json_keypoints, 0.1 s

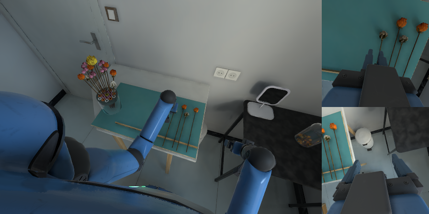R 459 -220 179, 53 -1 -85, 0 -100 0, 94. L 579 165 103, 31 4 -95, 8 -100 -2, 18. Base. Head 22 54. Camera 98 27 833, 54 22 -81, 37 -93 0
{"right": {"points": [395.3, -219.4, 280.6, 459.4, -163.1, 178.8, 458.8, -277.1, 179.2]}, "left": {"points": [541.9, 159.8, 217.6, 580.1, 145.8, 103.1, 577.2, 183.6, 103.8]}, "base": [0.0, 0.0, 0.000], "head": [0.383, 0.943]}

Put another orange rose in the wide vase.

{"right": {"points": [395.2, -219.6, 280.5, 459.3, -163.1, 178.8, 458.8, -277.1, 179.0]}, "left": {"points": [572.7, 118.8, 207.2, 592.4, 101.7, 88.5, 589.6, 139.5, 88.7]}, "base": [-0.2, 0.0, 0.000]}
